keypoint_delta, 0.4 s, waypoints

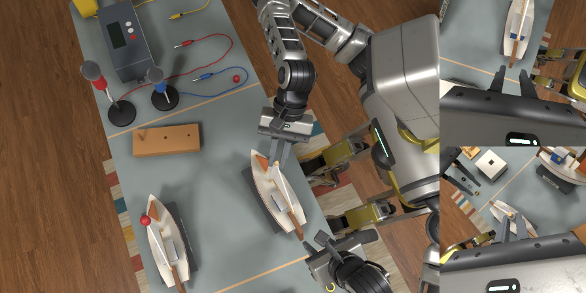R 90 803 250, -15 77 -62, -97 -1 23, 14. L 176 877 73, -24 86 44, 89 1 46, 30. Base. Camera 1034, -5 94 34, 100 5 0

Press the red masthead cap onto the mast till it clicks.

R501501502513498494484498501 L499500500502500499502500500 B500500500
